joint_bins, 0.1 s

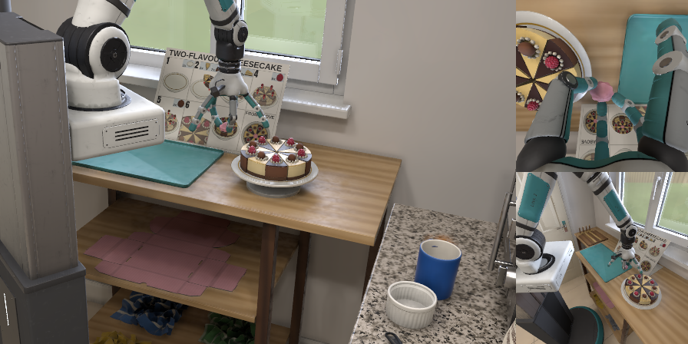R joints -17 28 118 1 33 -53, 497 140 159, 0 1 -100, 34 94 1, 34, tips 0 -25 146, 102 -33 137, 15 20 147, -14 20 147, -102 -33 138. Torso joints 849. Base. Camera -438 -1146 727, 58 71 -41, 79 -61 6

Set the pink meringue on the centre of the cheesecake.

138 131 121 128 131 118 31 128 128 128 128 128 128 128 128 128 128 128 128 128 128 128 128 128 128 128
